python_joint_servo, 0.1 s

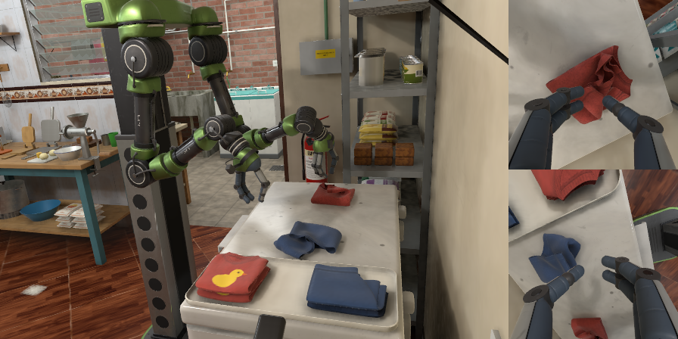R joints 5 -19 141 -7 -75 -171, 404 -266 152, 14 -2 -99, -95 26 -14, 25, tips 0 -22 145, 12 20 147, -12 20 146. L joints -21 13 100 -42 -93 -117, 562 126 103, 8 4 -100, 62 78 8, 26, tips 0 22 145, 12 -21 146, -12 -21 147. Torso joints 687. Base. Camera 790 -1316 598, -32 90 -30, 95 31 -9
right.servo_j([0.095, -0.328, 2.465, -0.123, -1.304, -2.981])
right.gripper.move(0.025)
right.move_thumb(0.000, -0.022, 0.145)
right.move_index(0.012, 0.020, 0.147)
right.move_middle(-0.012, 0.020, 0.146)
left.servo_j([-0.363, 0.219, 1.752, -0.727, -1.628, -2.040])
left.gripper.move(0.026)
left.move_thumb(0.000, 0.022, 0.145)
left.move_index(0.012, -0.021, 0.146)
left.move_middle(-0.012, -0.021, 0.147)
torso.move(0.687)
base.move(0.000, 0.000, 0.000)

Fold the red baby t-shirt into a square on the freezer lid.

right.gripper.move(0.024)
right.move_thumb(0.000, -0.021, 0.145)
right.move_index(0.012, 0.020, 0.146)
right.move_middle(-0.012, 0.021, 0.147)
left.servo_j([-0.453, 0.195, 1.738, -0.870, -1.574, -2.028])
left.move_thumb(0.000, 0.023, 0.145)
left.move_index(0.012, -0.022, 0.147)
left.move_middle(-0.012, -0.022, 0.147)
